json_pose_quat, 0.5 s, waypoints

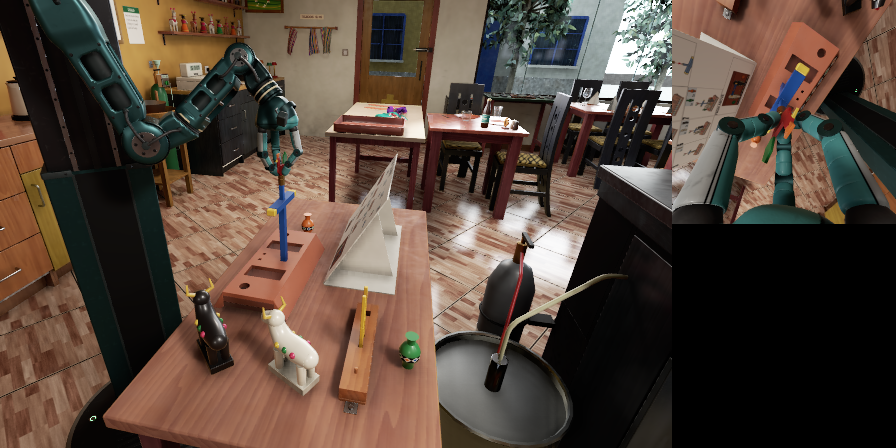R 203 361 293, 11 -2 -99, -70 -71 -6, 2, tips 0 -13 152, 8 4 151, -5 3 151. Base. Camera 980 38 558, -76 48 -44, 52 86 3
{"arm": {"position": [0.203, 0.361, 0.293], "rotation": [0.009, -0.924, 0.378, -0.054], "gripper": 0.002, "thumb": [0.000, -0.013, 0.152], "index": [0.008, 0.004, 0.151], "middle": [-0.005, 0.003, 0.151]}, "base": [0.000, 0.000, 0.000]}

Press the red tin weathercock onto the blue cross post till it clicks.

{"arm": {"position": [0.205, 0.364, 0.292], "rotation": [0.010, -0.924, 0.378, -0.054], "gripper": 0.000, "thumb": [0.000, -0.001, 0.146], "index": [-0.007, -0.005, 0.142], "middle": [0.009, -0.005, 0.142]}}
